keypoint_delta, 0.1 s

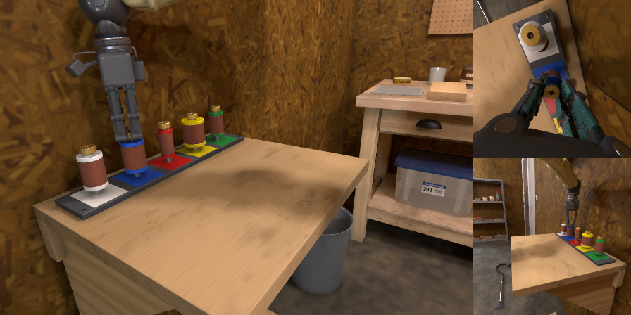R -229 167 597, 0 100 0, -33 0 94, 26. Base. Camera 1165, -2 37 93, 100 4 0

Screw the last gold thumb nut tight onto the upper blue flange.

R500501499481499507521499495 B500500500
